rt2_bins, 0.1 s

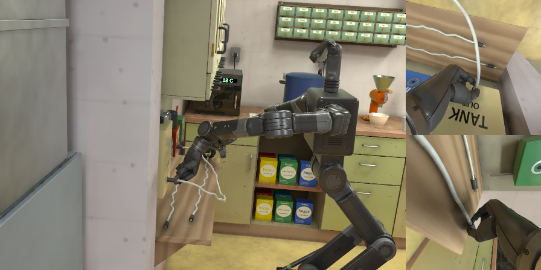R 525 -469 19, -1 -68 -73, 100 -2 0, 5, tips 15 33 124, 16 60 126, 7 45 62, -10 43 56, -22 42 51. L 618 352 177, 68 61 -40, 9 48 87, 0, tips 19 -41 123, 19 -60 127, 7 -45 63, -10 -43 56, -22 -42 51. Base. Camera 459 2011 794, 4 -97 -25, -100 -6 6

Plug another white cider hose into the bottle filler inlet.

0 128 128 128 128 128 128 255 128 128 128 128 128 128 128 128 128 128 128 128 128 128 128 129 128 128 128 128 128 255 128 128 128 128 128 128 128 128 128 128 128 128 128 128 128 128 128 128
